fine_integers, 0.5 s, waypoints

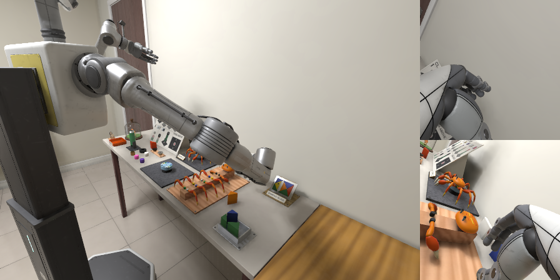R 527 -538 79, 25 23 -94, 74 58 34, 37, tips 14 24 134, 26 77 135, 7 77 135, -11 43 71. L 573 70 633, 46 -84 -29, -79 -53 31, 104, tips 9 10 133, 25 -112 135, 6 -113 135, -11 -113 131. Base. Camera -318 -827 570, 81 47 -35, 51 -86 2
52714,-53788,7919,12904,26774,4861,3665,1427,2424,13377,2556,7703,13549,677,7716,13523,-1077,4331,7126,57273,7000,63301,19053,-7476,11606,10370,877,993,13309,2492,-11245,13485,650,-11255,13532,-1137,-11314,13132,0,0,0

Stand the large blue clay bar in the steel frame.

65725,-52181,7239,18727,20312,5081,3665,1455,2408,13381,2556,7708,13547,676,7722,13520,-1076,4330,7136,57299,7000,63289,19045,-7467,11604,10370,877,987,13310,2493,-11248,13484,650,-11252,13532,-1137,-11313,13132,-24,-10,-3
